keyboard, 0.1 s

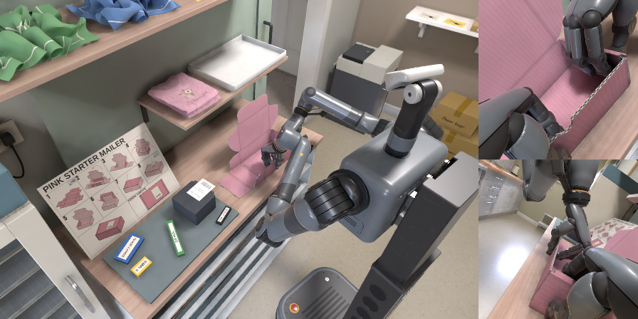R 231 1036 1133, -11 95 -30, -68 -29 -67, 4, tips 17 38 121, 25 58 124, 6 59 123, -14 60 120. L 152 1044 1024, 8 99 -12, 57 -15 -81, 0, tips 15 -25 122, 23 -42 122, 6 -40 121, -13 -47 121. Base. Camera 1933, 0 71 71, 100 0 0

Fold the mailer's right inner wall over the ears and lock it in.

R> d3 f1 s2 k2 e1 l3 x4 thumb 0 -2 1 middle 0 1 0 ring 0 1 0 L> d1 e1 thumb 0 2 1
